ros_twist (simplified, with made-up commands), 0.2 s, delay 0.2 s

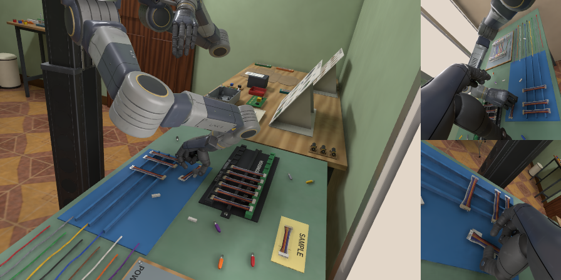R 337 -158 21, -9 0 -100, -93 37 9, 8, tips 17 30 107, 18 64 108, 7 44 74, -10 40 66, -21 40 59. L 224 20 319, 6 -25 -97, -23 94 -26, 96, tips 15 12 123, 21 -106 124, 4 -106 125, -13 -107 122, -28 -104 102. Base. Camera 474 -884 490, -11 89 -44, 98 18 12

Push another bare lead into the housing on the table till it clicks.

right_twist: {linear: {x: 0.000, y: 0.002, z: -0.032}, angular: {x: -0.04, y: -0.16, z: 0.05}}
right_gripper: {position: 0.009}
right_thumb: {thumb_x: 0.000, thumb_y: 0.000, thumb_z: 0.000}
right_index: {index_x: 0.000, index_y: 0.000, index_z: 0.000}
right_middle: {middle_x: 0.000, middle_y: 0.000, middle_z: 0.000}
right_ring: {ring_x: 0.000, ring_y: 0.000, ring_z: 0.000}
right_little: {little_x: 0.000, little_y: 0.000, little_z: 0.000}
left_twist: {linear: {x: 0.000, y: 0.000, z: 0.000}, angular: {x: 0.00, y: 0.00, z: 0.00}}
left_gripper: {position: 0.096}
left_thumb: {thumb_x: 0.000, thumb_y: 0.000, thumb_z: 0.000}
left_index: {index_x: 0.000, index_y: 0.000, index_z: 0.000}
left_middle: {middle_x: 0.000, middle_y: 0.000, middle_z: 0.000}
left_ring: {ring_x: 0.000, ring_y: 0.000, ring_z: 0.000}
left_little: {little_x: 0.000, little_y: 0.000, little_z: 0.000}
cmd_vel: {linear: {x: 0.000, y: 0.000}, angular: {z: 0.00}}
